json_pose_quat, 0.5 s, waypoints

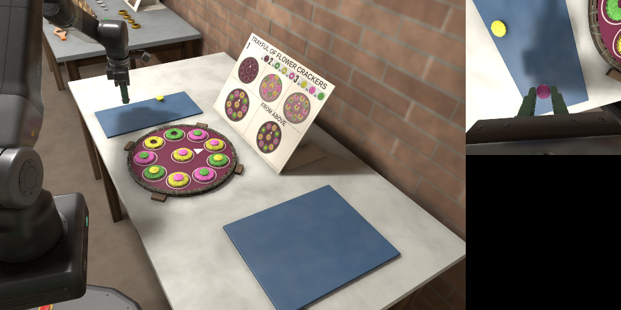R 294 542 80, 1 1 -100, -1 -100 -1, 26. Base. Camera 331 -606 739, 23 74 -63, 96 -26 4
{"arm": {"position": [0.294, 0.542, 0.080], "rotation": [0.003, -1.000, 0.006, -0.003], "gripper": 0.026}, "base": [0.000, 0.000, 0.000]}

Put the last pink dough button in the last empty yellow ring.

{"arm": {"position": [0.336, 0.431, 0.086], "rotation": [0.001, -1.000, 0.006, -0.003], "gripper": 0.023}}
